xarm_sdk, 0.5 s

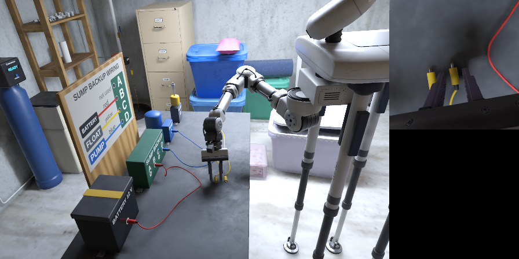R 600 107 16, -1 47 -88, 100 3 0, 30. Base. Camera 618 986 776, 5 -86 -51, -100 -2 -7
arm.set_servo_cartesian([599.7, 107.4, 15.6, 179.9, -28.1, 91.9])
arm.set_gripper_position(234)
base.move(0.0, 0.0, 0.0)

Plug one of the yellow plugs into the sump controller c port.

arm.set_servo_cartesian([599.8, 107.5, 15.4, 179.9, -28.0, 91.9])
arm.set_gripper_position(2)
